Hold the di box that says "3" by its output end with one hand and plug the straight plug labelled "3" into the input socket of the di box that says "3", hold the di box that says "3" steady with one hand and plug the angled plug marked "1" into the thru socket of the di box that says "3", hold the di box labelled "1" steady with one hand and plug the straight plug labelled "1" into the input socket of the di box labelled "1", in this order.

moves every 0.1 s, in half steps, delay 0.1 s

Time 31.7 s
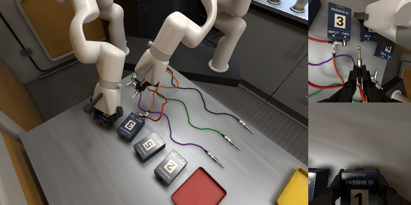C553 R448653340475587457413500550064e428561456 L481636370446583485422458546012e581551447

L461576507501492522500
L472568502
L485546496500498502500
L494526497
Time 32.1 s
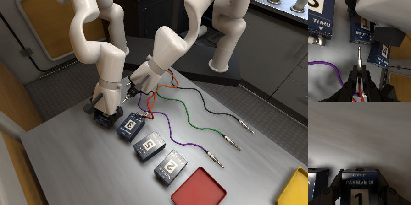C553 R448653340475587457413500550064e428561456 L474648372436575483427447543012e575554442

hold
hold
hold
hold
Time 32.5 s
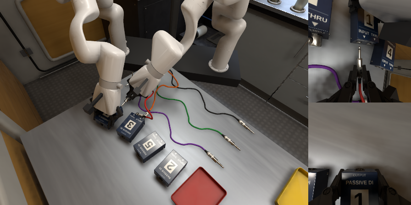C553 R448653340475587457414500550064e428561456 L473651372436575483427447543012e573556440

L500500498
L499500494498500500500
L494500489
L492502483
R502500502 L489500477
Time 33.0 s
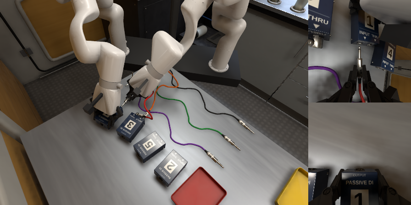C553 R448653340475587457413500550064e428561456 L473652370436575483427447543012e572557439

R506502503e494502499 L489496475
R511502507502500500500e490504497 L490496471498500502500
R515504508504500497500e490504497 L490496469496500503500
R519504510e492504499 L489494465
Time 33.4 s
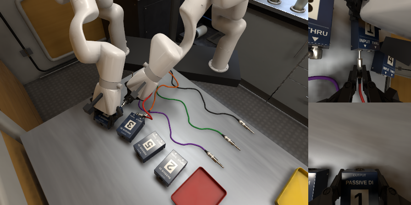C553 R448653340474587457414500551064e426561455 L471652366436575483427447544012e571558437

Re492504499 L489492465496498503500
L491492465
L491492465
L494492471
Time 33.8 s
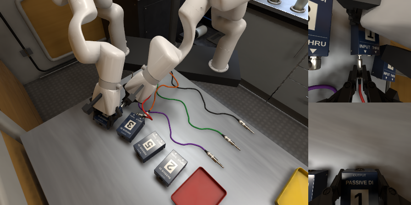C553 R448653340474587458415500552064e425562455 L469652364435575484428447545012e570560436

L495492478
R513502504500496500500 L499496494498496500500
R502500500498494500500e490502501 L501498506500496500500
R500500500498496502500 L501500508
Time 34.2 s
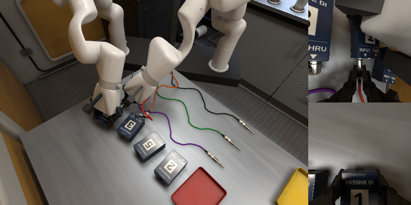C553 R448653340475587457414500551064e424562455 L469652363436575484427447544012e569560436

R496500499 L501500508
L501500506
hold
hold
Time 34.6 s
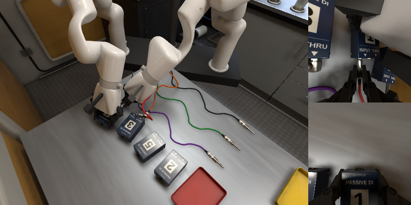C553 R449653340475587457413500550064e424562455 L469652363436575483427447543012e569560436

R496500499 L498500502
R498500500500500500512 L498500500500502500510
hold
L500498500500500500500
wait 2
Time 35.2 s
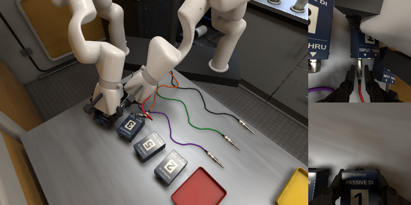C553 R448653340475587457414500550064e423562455 L469652363436575483427447544022e569560436

hold
hold
hold
R502496502 L502498502
R510468515 L519478506
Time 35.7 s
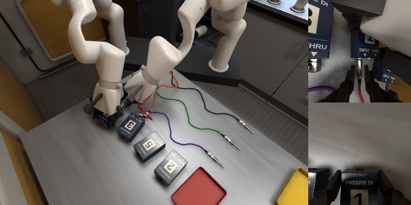C553 R448653340475587457413500550076e423562455 L469651363436575483427447543022e569560436

R516436532 L542452511
R518416544 L560428512
R511422549 L567424515
R492434549 L575420518
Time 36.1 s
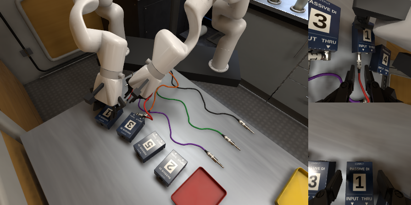C553 R451642345475586456413500550076e426557463 L475643365435574483427447544022e576554441

R488436548e545460577 L579410520
R484448547 L575414516
R483454541 L565428516502500500538
R490472528 L542452511
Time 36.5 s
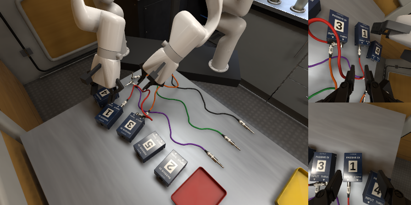C553 R449630355475586456413500550076e434549478 L490626369435574482427447543022e591547453

R494488513 L523476507
R497498504
hold
hold
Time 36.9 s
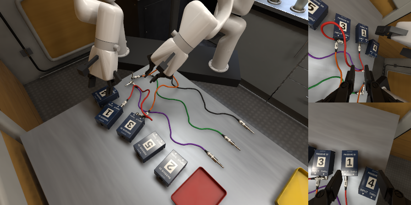C553 R447626358475587457413500550076e440547484 L496620370435574483427447543022e596546458

hold
hold
hold
L500500500
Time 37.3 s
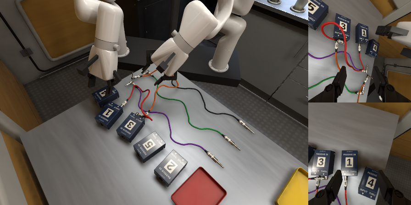C553 R448626358475587457413500550076e440547484 L496620370435574483427447543060e596546458

hold
hold
hold
hold
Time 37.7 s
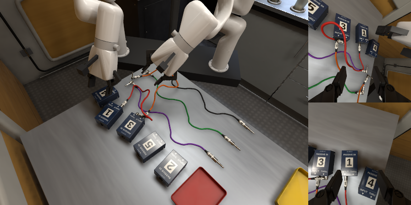C553 R448626358475587457413500550076e440547484 L496620370435574483427447543060e596546458

hold
hold
hold
hold
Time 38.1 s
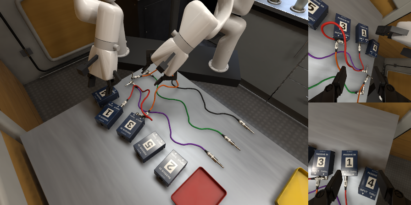C553 R448626358475587457413500550076e440547484 L496620370435574483427447543060e596546458

done
